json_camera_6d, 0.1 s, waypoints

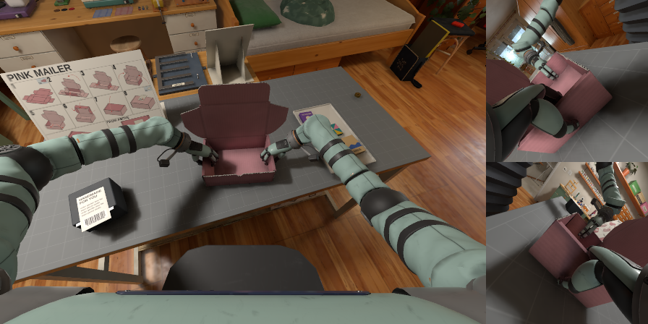R 101 0 730, -16 55 82, -98 -3 -17, 4, tips 13 35 103, 18 51 105, 3 52 104. L -127 7 702, 8 54 84, -99 11 2, 18, tips 13 -26 103, 18 -56 105, 4 -57 105. Base. Head 0 55. Camera 626, 0 -55 -84
{"right": {"position": [0.101, 0.000, 0.730], "rotation": [0.067, 0.836, -0.544, -0.985, -0.032, -0.172], "gripper": 0.004, "thumb": [0.013, 0.035, 0.103], "index": [0.018, 0.051, 0.105], "middle": [0.003, 0.052, 0.104]}, "left": {"position": [-0.127, 0.007, 0.702], "rotation": [0.082, 0.837, -0.540, -0.994, 0.111, 0.020], "gripper": 0.018, "thumb": [0.013, -0.026, 0.103], "index": [0.018, -0.056, 0.105], "middle": [0.004, -0.057, 0.105]}, "base": [0.000, 0.000, 0.000], "head": [0.002, 0.959]}

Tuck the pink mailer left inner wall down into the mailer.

{"right": {"position": [0.101, 0.005, 0.737], "rotation": [0.075, 0.834, -0.546, -0.984, -0.027, -0.175], "gripper": 0.000, "thumb": [0.016, 0.058, 0.092], "index": [0.017, 0.035, 0.099], "middle": [0.004, 0.047, 0.102]}, "left": {"position": [-0.131, 0.006, 0.705], "rotation": [0.081, 0.836, -0.543, -0.993, 0.112, 0.024], "gripper": 0.002, "thumb": [0.015, -0.050, 0.093], "index": [0.017, -0.037, 0.098], "middle": [0.004, -0.048, 0.102]}, "base": [0.000, -0.001, -0.001], "head": [-0.005, 0.957]}
